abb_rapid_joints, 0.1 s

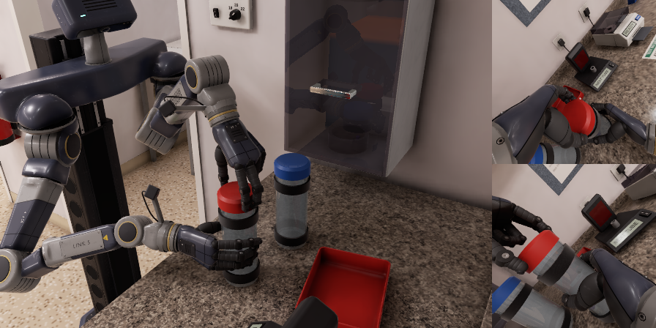R joints 67 46 -84 108 14 -22 119, 587 -139 106, 54 84 -6, 84 -54 3, 57, tips 15 12 124, 21 88 128, 4 80 125, -13 84 122, -28 87 109. L joints -52 94 37 45 -47 -91 -1, 579 -154 207, -1 -1 -100, -93 37 0, 71, tips 15 -5 125, 23 -90 125, 6 -90 125, -10 -42 56, -22 -42 51. Torso joints 494. Camera 1027 -745 676, -51 71 -48, 82 57 -3
T_ROB_R: MoveAbsJ [66.8,46.1,-84.0,107.9,13.7,-22.0,119.5], vmax, fine, tool0;
T_ROB_R: g_MoveTo 56.8;
T_ROB_R: Set_thumb [14.7,12.3,124.4];
T_ROB_R: Set_index [20.5,87.8,127.5];
T_ROB_R: Set_middle [3.8,80.4,125.5];
T_ROB_R: Set_ring [-12.7,84.2,121.7];
T_ROB_R: Set_little [-27.8,87.5,109.3];
T_ROB_L: MoveAbsJ [-51.6,94.1,36.5,44.9,-47.1,-91.1,-1.3], vmax, fine, tool0;
T_ROB_L: g_MoveTo 70.8;
T_ROB_L: Set_thumb [14.7,-4.6,124.6];
T_ROB_L: Set_index [23.3,-90.4,125.4];
T_ROB_L: Set_middle [6.0,-90.4,125.0];
T_ROB_L: Set_ring [-10.4,-42.3,55.8];
T_ROB_L: Set_little [-22.2,-42.2,50.9];
Set_torso [493.7];

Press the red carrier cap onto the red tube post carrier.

T_ROB_R: MoveAbsJ [66.6,46.3,-83.9,107.8,13.8,-22.1,119.6], vmax, fine, tool0;
T_ROB_R: g_MoveTo 41.2;
T_ROB_R: Set_thumb [13.2,46.9,117.2];
T_ROB_R: Set_index [20.6,82.2,127.7];
T_ROB_R: Set_middle [4.1,63.0,120.5];
T_ROB_R: Set_ring [-11.7,78.5,121.8];
T_ROB_R: Set_little [-26.4,82.9,110.3];
T_ROB_L: MoveAbsJ [-51.8,92.5,36.8,45.7,-46.8,-90.7,-1.6], vmax, fine, tool0;
T_ROB_L: g_MoveTo 55.8;
T_ROB_L: Set_thumb [17.5,-47.2,116.5];
T_ROB_L: Set_index [22.7,-68.7,124.7];
T_ROB_L: Set_middle [5.5,-69.7,121.3];
T_ROB_L: Set_ring [-10.6,-42.5,55.6];
T_ROB_L: Set_little [-21.8,-42.2,50.7];
